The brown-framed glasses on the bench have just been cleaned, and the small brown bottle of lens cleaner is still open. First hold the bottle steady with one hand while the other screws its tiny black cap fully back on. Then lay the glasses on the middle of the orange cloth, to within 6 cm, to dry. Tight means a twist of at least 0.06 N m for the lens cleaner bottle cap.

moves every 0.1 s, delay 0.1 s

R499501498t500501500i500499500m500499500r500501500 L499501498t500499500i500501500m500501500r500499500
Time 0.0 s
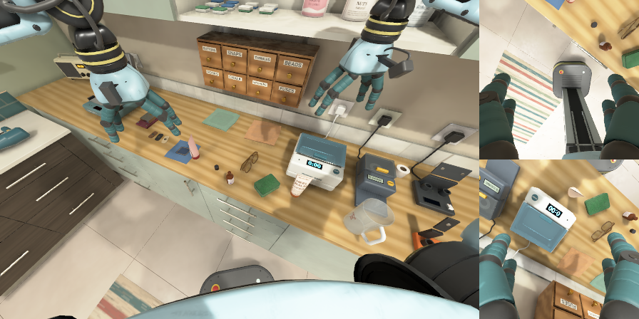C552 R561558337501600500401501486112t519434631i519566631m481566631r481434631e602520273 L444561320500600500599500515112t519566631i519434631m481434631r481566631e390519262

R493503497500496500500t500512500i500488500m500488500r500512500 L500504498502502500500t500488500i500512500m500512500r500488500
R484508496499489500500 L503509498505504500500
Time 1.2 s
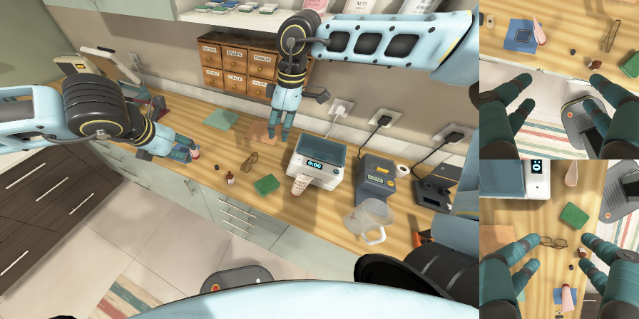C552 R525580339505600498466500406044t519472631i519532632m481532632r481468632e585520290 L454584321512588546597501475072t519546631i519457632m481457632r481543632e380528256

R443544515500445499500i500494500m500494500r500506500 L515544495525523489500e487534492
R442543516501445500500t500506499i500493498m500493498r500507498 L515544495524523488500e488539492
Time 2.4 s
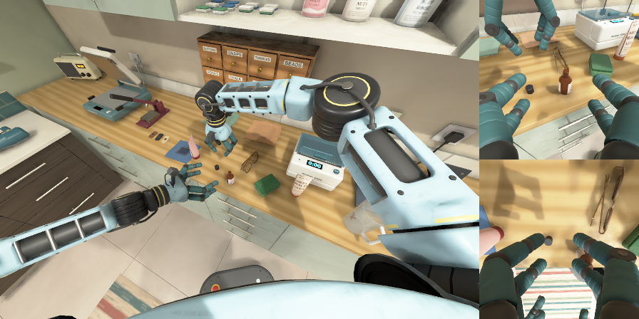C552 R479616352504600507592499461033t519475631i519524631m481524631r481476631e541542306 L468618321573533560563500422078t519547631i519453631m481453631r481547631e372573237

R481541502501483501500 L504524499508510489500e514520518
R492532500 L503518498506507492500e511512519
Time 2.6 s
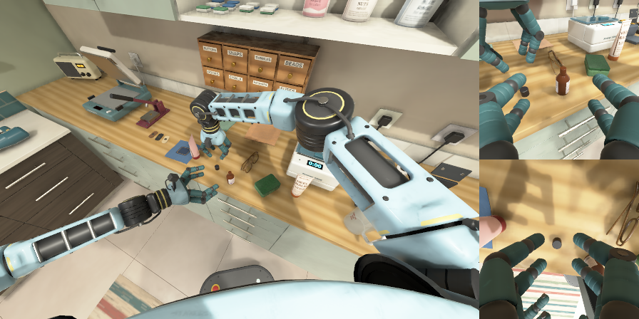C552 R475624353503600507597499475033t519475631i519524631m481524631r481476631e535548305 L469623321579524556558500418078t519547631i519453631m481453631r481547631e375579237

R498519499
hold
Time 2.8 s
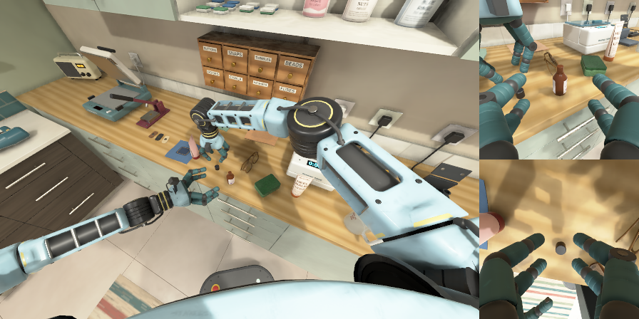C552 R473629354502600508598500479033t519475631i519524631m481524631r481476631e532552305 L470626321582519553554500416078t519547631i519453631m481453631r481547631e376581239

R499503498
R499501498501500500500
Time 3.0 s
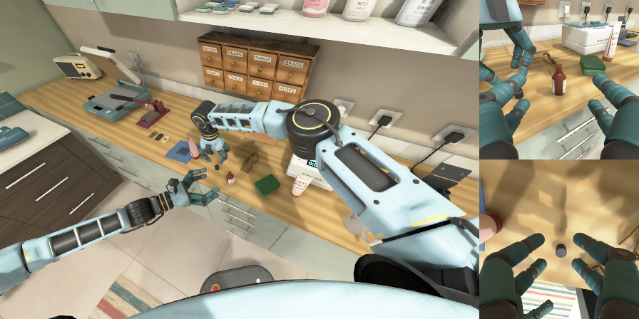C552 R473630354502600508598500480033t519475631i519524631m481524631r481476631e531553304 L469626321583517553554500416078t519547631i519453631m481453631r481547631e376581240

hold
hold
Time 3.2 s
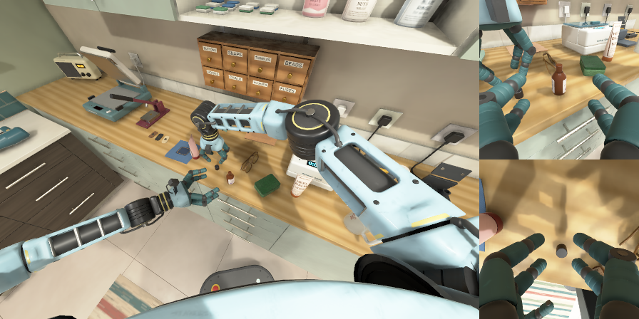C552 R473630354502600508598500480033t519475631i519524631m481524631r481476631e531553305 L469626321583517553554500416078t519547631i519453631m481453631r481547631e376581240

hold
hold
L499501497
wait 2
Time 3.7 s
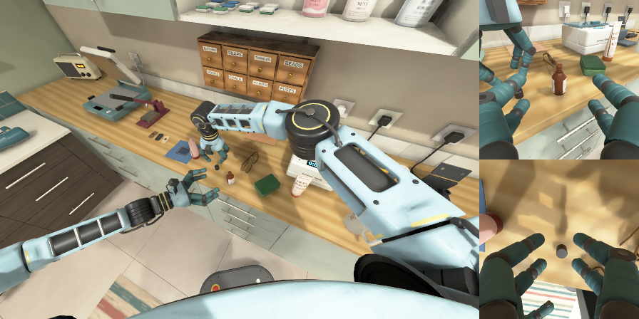C552 R473630354502600509598500480033t519475631i519524631m481524631r481476631e531553305 L469626321583517553554500416078t519547631i519453631m481453631r481547631e376581240

hold
R501506497
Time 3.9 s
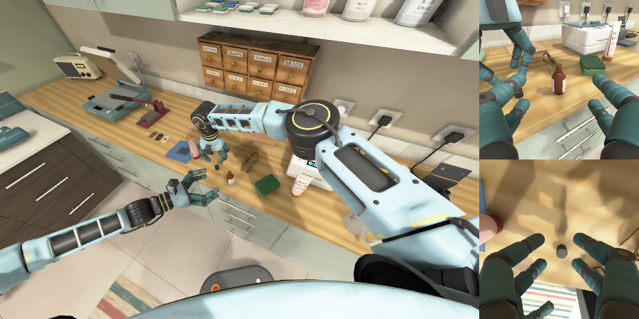C552 R473630354502600509598500480033t519475631i519524631m481524631r481476631e531553305 L469626320583517553554500416078t519547631i519453631m481453631r481547631e376581240

R502513497
R502518497
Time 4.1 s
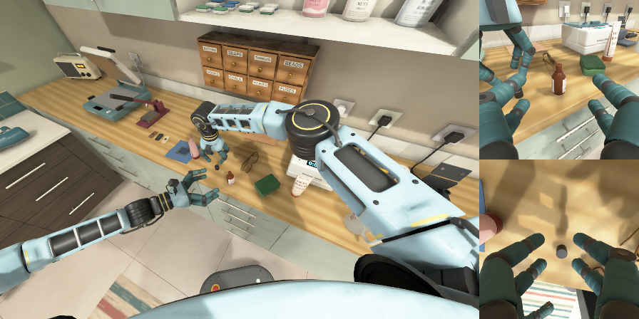C552 R473631354502600509598500480033t519475631i519524631m481524631r481476631e531554305 L469626320583517553554500416078t519547631i519453631m481453631r481547631e376581240

R502521496
R502520496
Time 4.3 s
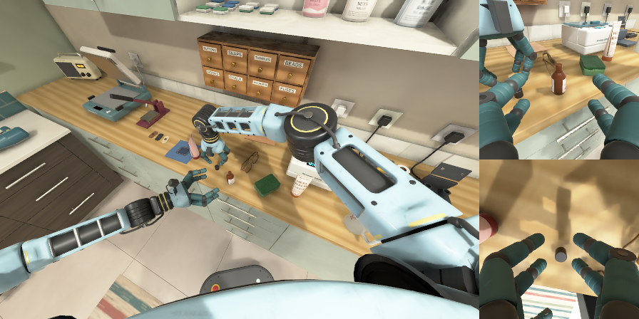C552 R473634354502600509598500480033t519475631i519524631m481524631r481476631e531555304 L469626320583517553554500416078t519547631i519453631m481453631r481547631e376581240

R502518496
R502512497
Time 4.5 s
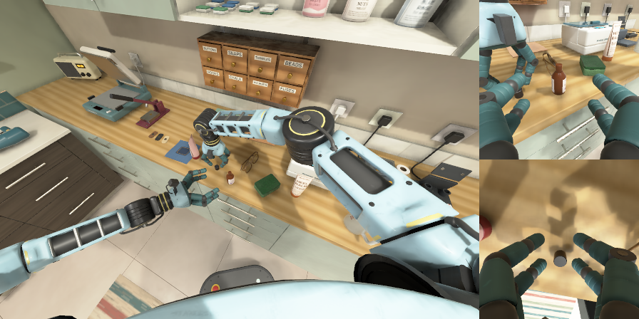C552 R474637353502600508598500480033t519475631i519524631m481524631r481476631e531557304 L469626320583517553554500416078t519547631i519453631m481453631r481547631e376581240

hold
hold
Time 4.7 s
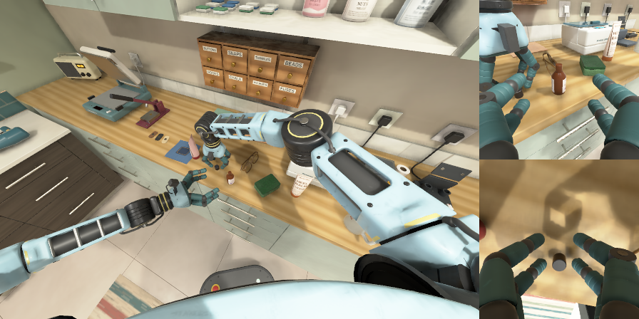C552 R474639353502600509598500480033t519475631i519524631m481524631r481476631e531558304 L469626320583517553554500416078t519547631i519453631m481453631r481547631e376581240

hold
R500500497
hold
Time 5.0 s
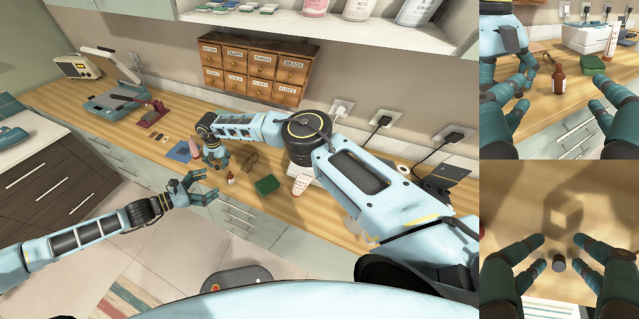C552 R474639353502600509598500480033t519475631i519524631m481524631r481476631e531558304 L469626320583517553554500416078t519547631i519453631m481453631r481547631e376581240

hold
hold
R500500497
R500500496
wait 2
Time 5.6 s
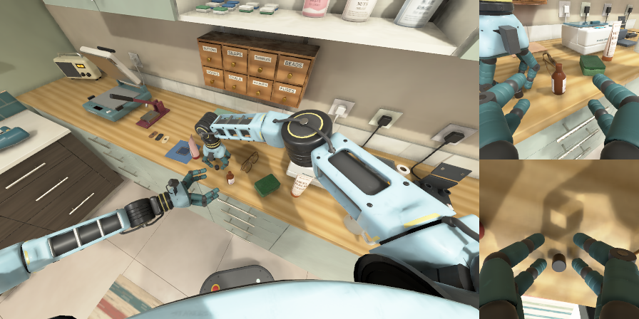C552 R474639353502600509598500480033t519475631i519524631m481524631r481476631e531558304 L469626320583517553554500416078t519547631i519453631m481453631r481547631e376581240

hold
Rm500492500r500508500
Rm500484496r500516496
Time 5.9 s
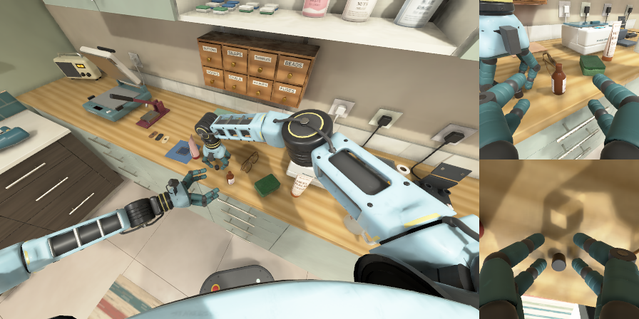C552 R474639353502600509598500480033t519475631i519524631m481524631r481476631e531558304 L469626320583517553554500416078t519547631i519453631m481453631r481547631e376581240

Rm500482494r500518494
Rm500482493r500518493
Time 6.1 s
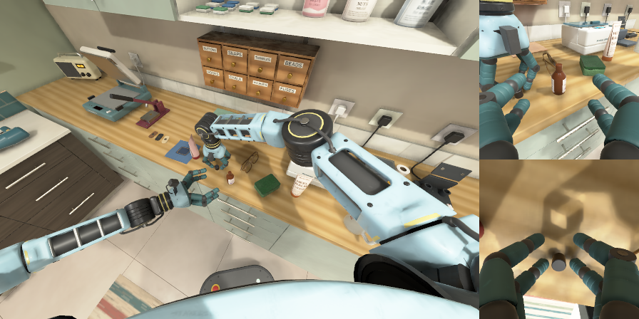C552 R474639353502600509598500480033t519475631i519524631m481519631r481481631e531558304 L469626320583517553554500416078t519547631i519453631m481453631r481547631e376581240

Rm500483493r500517493
Rm500483492r500517492
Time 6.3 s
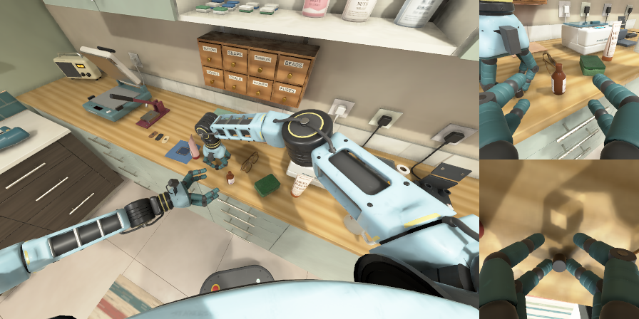C552 R474639353502600509598500480033t519475631i519524631m481515630r481485630e531558304 L469626320583517553554500416078t519547631i519453631m481453631r481547631e376581240

hold
hold
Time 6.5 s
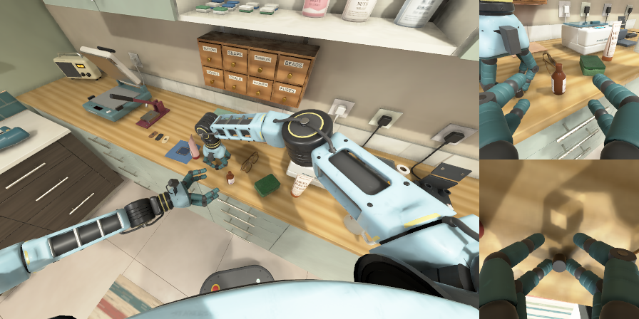C552 R474639353502600509598500480033t519475631i519524631m481515629r481485629e531558304 L469626320583517553554500416078t519547631i519453631m481453631r481547631e376581240

hold
R500489497
R500476497
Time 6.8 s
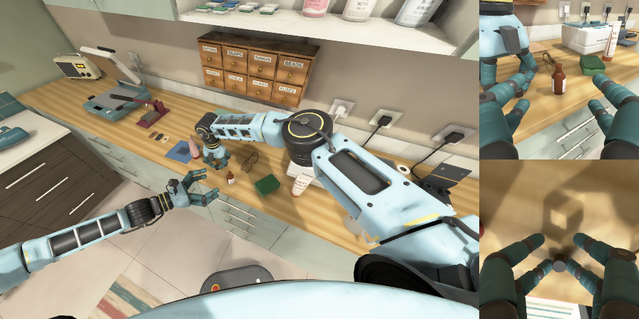C552 R474639353502600509598500480033t519475631i519524631m481515629r481485629e531558304 L469626320583517553554500416078t519547631i519453631m481453631r481547631e376581240

R500458498
R500446497500497500500
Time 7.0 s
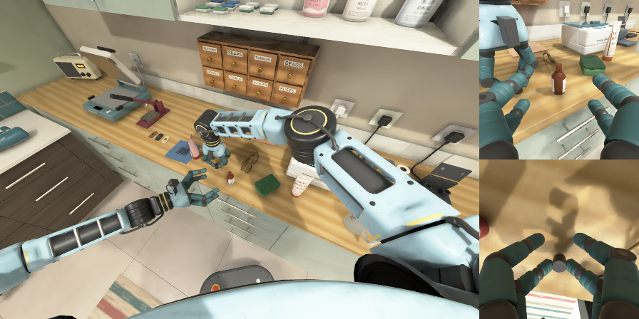C552 R474635353502600509598500480033t519475631i519524631m481515629r481485629e532557304 L469626320583517553554500416078t519547631i519453631m481453631r481547631e376581239

R500446495500485500500
R500453492500470499500 L500501498
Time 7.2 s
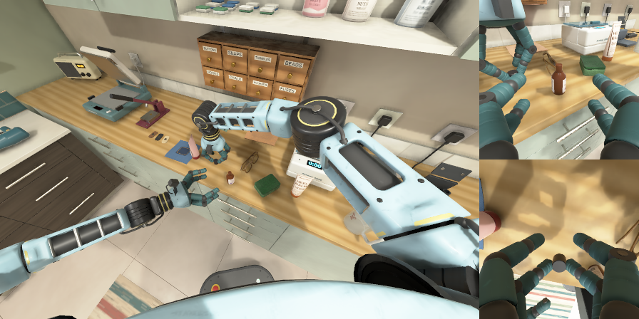C552 R474627353501600509598501481033t519475631i519524631m481515629r481485629e533552305 L469626320583517553554500416078t519547631i519453631m481453631r481547631e376581240

R501467490500456499500 L502502500
R501479488500448499500 L506504502
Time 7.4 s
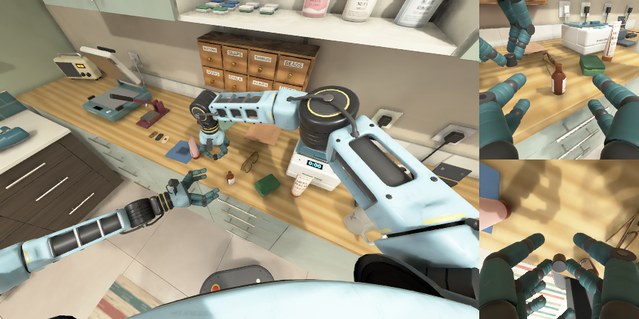C552 R474619352500600509600500498033t519475631i519524631m481515629r481485629e536548306 L469626320583517553554500416078t519547631i519453631m481453631r481547631e376581240

R502489487500445500500e516498504 L510506505
R502494485499444500500e516500503 L513508507e512508523
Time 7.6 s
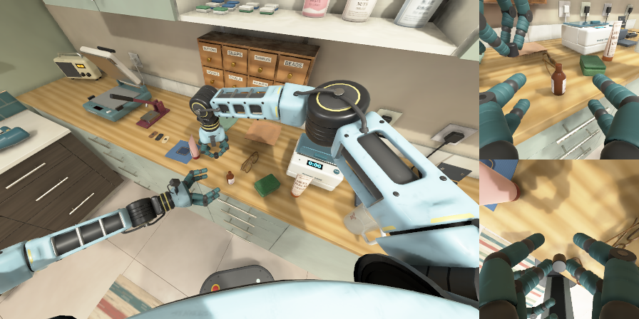C552 R474616350498600509596500527033t519475631i519524631m481515629r481485629e539545306 L470627321583517553554500416078t519547631i519453631m481453631r481547631e377582240

R503498483499443500500 L515509509e514507527
R503499482500443500500 L516510510e516507528
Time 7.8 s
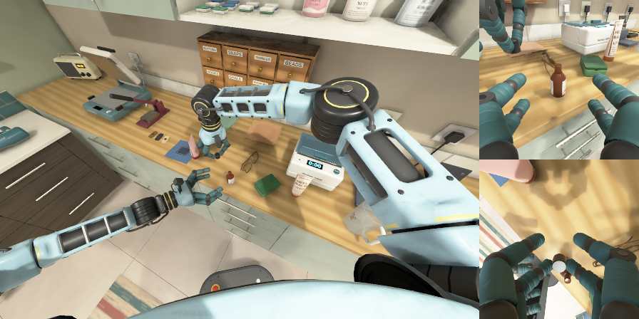C552 R474615348495600508584500554033t519475631i519524631m481515629r481485629e541544307 L473628322583517553554500416078t519547631i519453631m481453631r481547631e378583242

R504500481500443500500 L518510511e518509528
R505501481500443500500 L518510510e518509527
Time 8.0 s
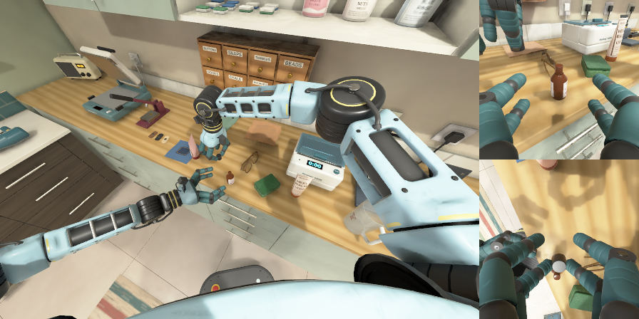C552 R475615346493600506563500577033t519475631i519524631m481515629r481485629e544544307 L475630324583517553554500416078t519547631i519453631m481453631r481547631e379584245

R507501480500443499500 L517509510e518508526
R508502479500443499500 L516508509e518507525
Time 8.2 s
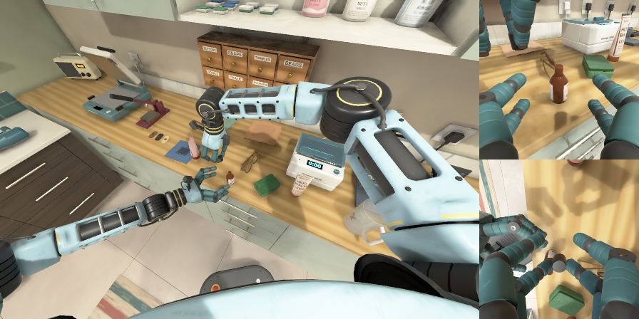C552 R476615343492600504537500593033t519475631i519524631m481515629r481485629e547544307 L478631326583517553554500416078t519547631i519453631m481453631r481547631e381585248

R510503478500443499500 L515507508
R512504477499443500500 L514506508
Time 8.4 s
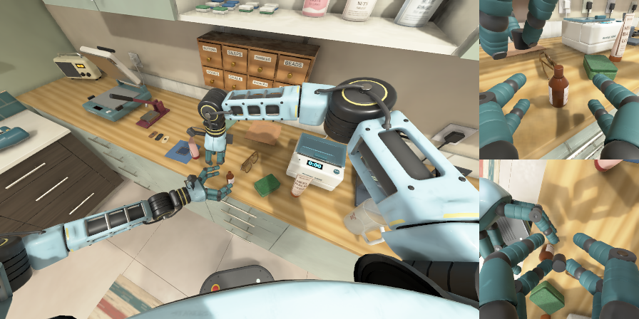C552 R477615340491600501506499600033t519475631i519524631m481515629r481485629e549545307 L481632328583517553554500416078t519547631i519453631m481453631r481547631e383586251

R514506477499445500500 L513504507
R515508476499450500500 L512503506
